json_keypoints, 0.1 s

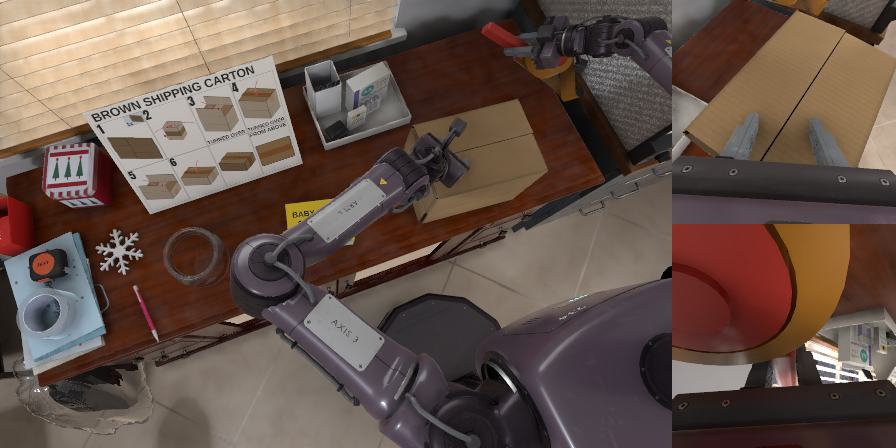R 713 -373 160, 63 46 -62, -69 70 -18, 22. L 494 -78 212, 26 -67 -69, -94 -35 0, 56. Base. Camera 225 319 1065, 25 -11 -96, -39 -92 0
{"right": {"points": [636.5, -427.7, 235.0, 726.9, -387.6, 164.0, 698.2, -358.3, 156.2]}, "left": {"points": [462.8, 3.1, 295.4, 458.2, -90.9, 211.9, 529.2, -64.1, 212.2]}, "base": [0.0, 0.0, 0.000]}

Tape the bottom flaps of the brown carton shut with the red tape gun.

{"right": {"points": [636.5, -427.7, 236.3, 719.2, -380.6, 162.6, 705.4, -366.6, 158.8]}, "left": {"points": [462.4, 4.6, 293.3, 460.3, -89.2, 209.4, 530.3, -59.9, 209.2]}, "base": [0.1, 12.0, -0.031]}
